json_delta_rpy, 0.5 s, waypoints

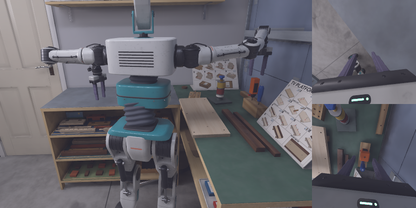R 448 -639 257, 0 0 -100, 27 -96 0, 66. L 296 419 81, 0 0 -100, 97 -23 0, 60. Base. Camera -917 -302 542, 90 22 -36, 23 -97 -2

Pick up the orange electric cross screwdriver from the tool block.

{"right": {"position": {"x": 3.4, "y": -3.4, "z": -33.3}}, "left": {"position": {"x": 0.1, "y": 0.1, "z": -0.1}}, "base": {"forward": -0.1, "left": 0.0, "turn_left": 0.0}}
